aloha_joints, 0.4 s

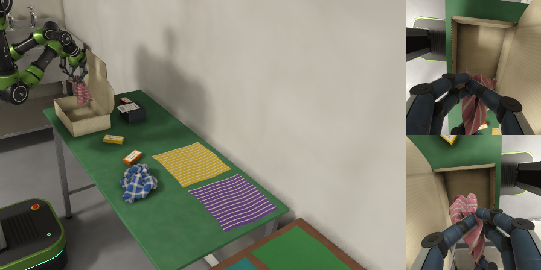R joints -29 -3 125 -15 -85 -154, 439 -43 282, -1 7 -100, -100 -1 1, 0, tips 0 -4 145, 12 12 144, -12 7 149. L joints -27 -5 126 -14 -84 -155, 438 65 282, 0 -7 -100, 100 1 0, 0, tips 0 0 144, 12 -14 144, -12 -9 148. Torso joints 842. Base. Camera -137 -1787 1071, 54 66 -52, 80 -59 9
[-0.463, -0.080, 2.204, -0.246, -1.462, -2.703, 0.00, 0.000, 0.000, 0.144, 0.012, -0.014, 0.144, -0.012, -0.009, 0.148, -0.506, -0.053, 2.177, -0.261, -1.475, -2.683, 0.00, 0.000, -0.004, 0.145, 0.012, 0.012, 0.144, -0.012, 0.007, 0.149, 0.842, 0.000, 0.000, 0.000]

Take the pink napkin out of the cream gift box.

[-0.465, -0.080, 2.205, -0.248, -1.463, -2.702, 0.00, 0.000, -0.012, 0.138, 0.012, -0.012, 0.143, -0.012, 0.006, 0.141, -0.504, -0.055, 2.178, -0.259, -1.473, -2.683, 0.00, 0.000, 0.009, 0.139, 0.012, 0.011, 0.143, -0.012, -0.010, 0.141, 0.842, 0.001, -0.065, 0.000]
